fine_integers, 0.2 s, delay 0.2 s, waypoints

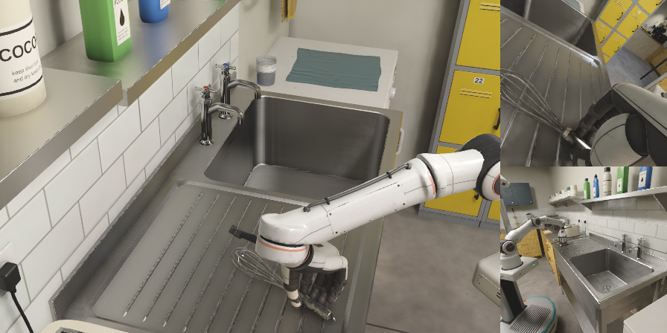R 273 606 917, 1 1 -100, 41 -91 0, 15, tips 22 47 176, 30 84 179, 6 83 178, -17 81 172, -39 82 155. Camera -470 1154 1831, 74 -41 -54, -47 -88 2
27324,60564,91685,-30654,-6645,-155,1508,2179,4701,17627,2952,8350,17866,575,8329,17751,-1733,8070,17239,-3870,8175,15549

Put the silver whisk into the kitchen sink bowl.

27755,60276,92485,-30653,-6646,-161,46,2307,6479,17103,2952,6952,17366,582,7848,17561,-1701,7861,17177,-3868,7955,15548
